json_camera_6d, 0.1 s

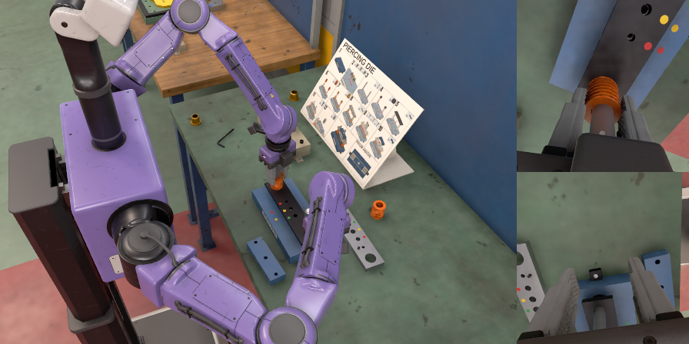R 150 186 1110, 1 70 71, -92 29 -27, 52. L 53 12 1356, 1 70 71, -78 45 -43, 35. Base. Camera 1077, -1 -70 -71
{"right": {"position": [0.150, 0.186, 1.110], "rotation": [0.398, 0.653, -0.645, -0.918, 0.287, -0.275], "gripper": 0.052}, "left": {"position": [0.053, 0.012, 1.356], "rotation": [0.620, 0.557, -0.553, -0.785, 0.447, -0.430], "gripper": 0.035}, "base": [0.000, 0.000, 0.000]}

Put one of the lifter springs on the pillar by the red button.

{"right": {"position": [0.151, 0.186, 1.110], "rotation": [0.398, 0.653, -0.645, -0.918, 0.287, -0.275], "gripper": 0.052}, "left": {"position": [0.054, 0.012, 1.356], "rotation": [0.620, 0.556, -0.554, -0.785, 0.447, -0.429], "gripper": 0.052}, "base": [0.000, 0.000, 0.000]}
